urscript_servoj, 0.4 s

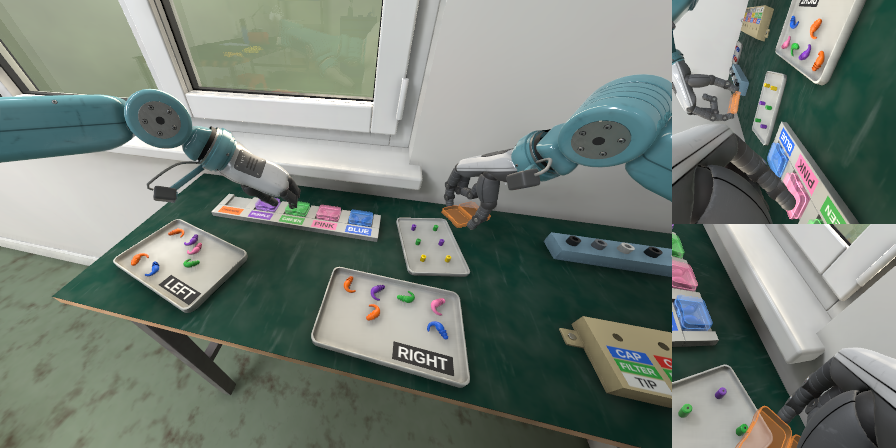R joints 115 39 -77 97 75 -69 28, 670 -127 78, 1 1 -100, 85 52 1, 30, tips 15 14 125, 15 75 125, 6 44 65. L joints 144 60 -117 110 116 -40 -61, 621 207 73, 48 0 -88, -1 100 -1, 12, tips 15 -27 124, 15 -64 126, 7 -44 74. Torso joints 47. Base. Camera 284 19 357, 72 17 -68, 23 -97 0
servoj([2.0065, 0.6884, -1.3465, 1.6956, 1.3113, -1.2053, 0.4834]) # right
rq_move(175) # right
set_thumb([0.015, 0.014, 0.125]) # right
set_index([0.015, 0.075, 0.125]) # right
set_middle([0.006, 0.044, 0.065]) # right
servoj([2.5050, 1.0537, -2.0377, 1.9127, 2.0282, -0.6972, -1.0634]) # left
rq_move(223) # left
set_thumb([0.015, -0.027, 0.124]) # left
set_index([0.015, -0.064, 0.126]) # left
set_middle([0.007, -0.044, 0.074]) # left
set_torso([0.047])
set_base([0.000, 0.000, 0.0000])

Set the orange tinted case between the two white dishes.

servoj([2.0418, 0.4402, -1.3764, 1.7541, 1.1891, -1.3005, 0.8020]) # right
rq_move(215) # right
set_thumb([0.015, 0.021, 0.124]) # right
set_index([0.015, 0.069, 0.124]) # right
servoj([2.5155, 1.2131, -2.0039, 1.7727, 2.2602, -1.1294, -1.2079]) # left
rq_move(234) # left
set_thumb([0.015, -0.030, 0.124]) # left
set_index([0.015, -0.060, 0.125]) # left
set_middle([0.006, -0.044, 0.074]) # left
set_torso([0.050])
set_base([0.000, 0.000, -0.0001])
